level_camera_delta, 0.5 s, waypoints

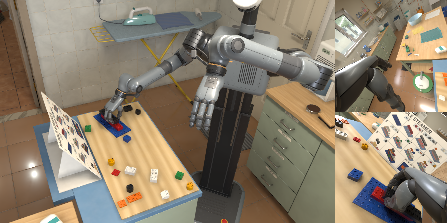R -225 1125 1344, 2 100 -2, -75 0 -66, 25, tips 16 24 123, 25 66 125, 6 66 124, -13 42 56. L 140 653 826, 0 100 0, 35 0 94, 96, tips 17 13 122, 29 -106 123, 6 -107 125, -18 -107 121. Camera 1191, 3 62 79, 100 -5 0

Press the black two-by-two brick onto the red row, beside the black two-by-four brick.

R498506505501501502485t504532489i499482494m500486495r500500500 L500500500500500500500
